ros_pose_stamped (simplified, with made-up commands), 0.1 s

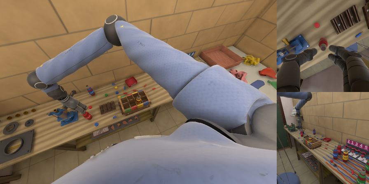R 530 348 1011, 0 0 -100, -46 -89 1, 35, tips 0 -30 177, 15 28 179, -15 28 178. Base. Head -15 57. Camera 125 -18 1728, 52 -14 -84, -26 -97 0
pose: {position: {x: 0.5305, y: 0.3478, z: 1.0107}, orientation: {x: 0.972, y: -0.237, z: 0.000, w: 0.003}}
gripper: {position: 0.0355}
thumb: {thumb_x: 0.0000, thumb_y: -0.0296, thumb_z: 0.1767}
index: {index_x: 0.0152, index_y: 0.0284, index_z: 0.1786}
middle: {middle_x: -0.0152, middle_y: 0.0284, middle_z: 0.1781}
base: {forward: 0.0000, left: 0.0000, turn_left: 0.000}
head: {pan: -0.260, tilt: 0.994}

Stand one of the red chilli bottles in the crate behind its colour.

pose: {position: {x: 0.5303, y: 0.3472, z: 0.9979}, orientation: {x: 0.972, y: -0.237, z: 0.000, w: 0.002}}
thumb: {thumb_x: 0.0000, thumb_y: -0.0297, thumb_z: 0.1767}
index: {index_x: 0.0152, index_y: 0.0285, index_z: 0.1785}
middle: {middle_x: -0.0152, middle_y: 0.0278, middle_z: 0.1780}
